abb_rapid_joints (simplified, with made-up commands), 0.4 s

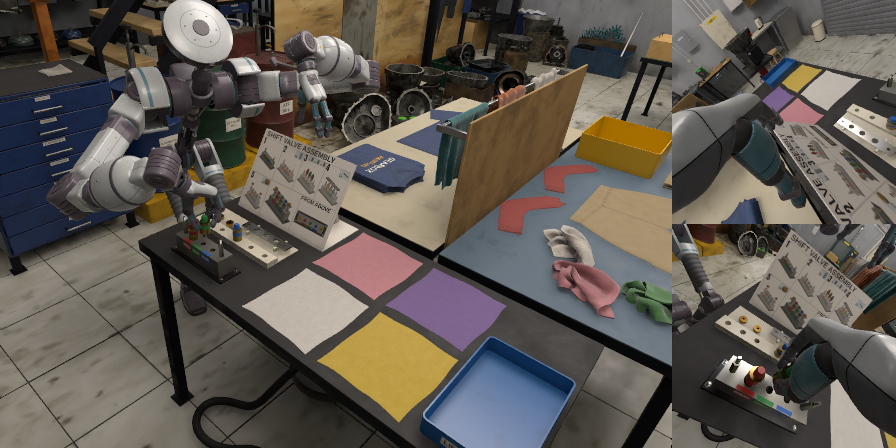R joints 96 43 -39 93 103 -102 -59, 719 -224 136, 1 1 -100, -28 96 0, 19, tips 22 38 153, 30 76 154, 6 79 155. L joints 138 57 -68 125 79 -98 64, 637 192 344, 0 0 -100, -100 0 0, 119, tips 22 14 152, 30 -130 154, 6 -130 154. Torso joints 287. Base. Camera 1962 -605 941, -69 48 -53, 54 84 5
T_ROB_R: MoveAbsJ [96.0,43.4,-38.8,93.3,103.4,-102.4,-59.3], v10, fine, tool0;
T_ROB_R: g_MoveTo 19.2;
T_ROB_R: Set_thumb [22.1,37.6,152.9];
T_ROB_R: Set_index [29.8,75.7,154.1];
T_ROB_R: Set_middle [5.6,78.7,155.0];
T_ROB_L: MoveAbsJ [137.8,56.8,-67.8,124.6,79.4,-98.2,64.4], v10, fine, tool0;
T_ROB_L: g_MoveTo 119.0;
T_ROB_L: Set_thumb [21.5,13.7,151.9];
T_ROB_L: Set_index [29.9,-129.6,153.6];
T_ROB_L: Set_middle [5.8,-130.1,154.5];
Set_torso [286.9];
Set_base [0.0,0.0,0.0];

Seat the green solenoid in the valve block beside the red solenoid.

T_ROB_R: MoveAbsJ [95.8,44.3,-39.7,92.4,103.4,-102.0,-61.1], v40, fine, tool0;
T_ROB_R: g_MoveTo 4.4;
T_ROB_R: Set_thumb [23.1,52.9,148.5];
T_ROB_R: Set_index [29.4,67.0,151.7];
T_ROB_R: Set_middle [6.2,71.0,152.1];
T_ROB_L: MoveAbsJ [137.7,56.8,-67.9,124.6,79.3,-98.2,64.4], v10, fine, tool0;
Set_torso [287.8];
